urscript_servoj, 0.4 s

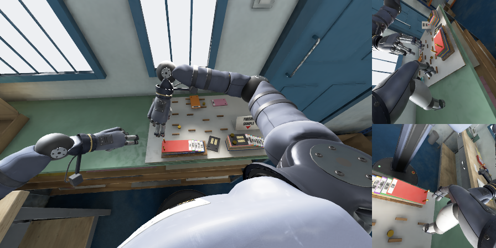R joints 71 33 -73 100 105 -86 -79, 436 -62 148, 14 3 -99, -78 62 -9, 72, tips 15 3 124, 24 90 125, 6 91 125, -10 40 66, -22 39 59. L joints 60 61 -77 124 81 -40 -46, 437 119 109, 38 -11 -92, 10 99 -8, 72, tips 15 -3 124, 24 -90 125, 6 -90 126, -10 -40 66, -21 -39 60. Torso joints 697. Base. Head -23 55. Camera 117 -28 598, 53 -22 -82, -39 -92 0
servoj([1.2414, 0.5683, -1.2754, 1.7369, 1.8337, -1.5076, -1.3836]) # right
rq_move(63) # right
set_thumb([0.015, 0.003, 0.124]) # right
set_index([0.024, 0.090, 0.125]) # right
set_middle([0.006, 0.091, 0.125]) # right
set_ring([-0.010, 0.040, 0.066]) # right
set_little([-0.022, 0.039, 0.059]) # right
servoj([1.0425, 1.0730, -1.3493, 2.1611, 1.4061, -0.7031, -0.8034]) # left
rq_move(65) # left
set_thumb([0.015, -0.003, 0.124]) # left
set_index([0.024, -0.090, 0.125]) # left
set_middle([0.006, -0.090, 0.126]) # left
set_ring([-0.010, -0.040, 0.066]) # left
set_little([-0.021, -0.039, 0.060]) # left
set_torso([0.697])
set_base([0.000, 0.000, 0.0000])
set_head([-0.3992, 0.9579])

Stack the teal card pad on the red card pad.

servoj([1.2297, 0.6612, -1.1924, 1.6462, 1.7275, -1.2325, -1.2484]) # right
rq_move(64) # right
set_middle([0.006, 0.090, 0.125]) # right
set_little([-0.021, 0.039, 0.060]) # right
servoj([1.0432, 1.0727, -1.3490, 2.1604, 1.4071, -0.7039, -0.8038]) # left
set_middle([0.006, -0.090, 0.125]) # left
set_base([0.000, 0.000, -0.0005])
